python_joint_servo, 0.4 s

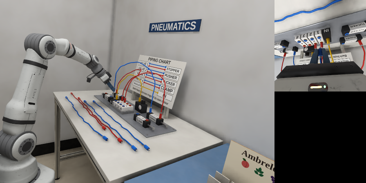R joints -3 13 95 -39 49 67, 655 -73 960, 48 -45 -76, 69 73 0, 13. Torso joints 253. Base. Camera -343 -658 1240, 90 37 -24, 40 -91 11
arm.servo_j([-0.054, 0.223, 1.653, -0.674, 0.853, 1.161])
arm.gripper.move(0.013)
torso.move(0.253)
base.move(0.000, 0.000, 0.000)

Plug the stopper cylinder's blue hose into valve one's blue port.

arm.servo_j([-0.025, 0.275, 1.688, -0.718, 0.767, 1.210])
arm.gripper.move(0.000)
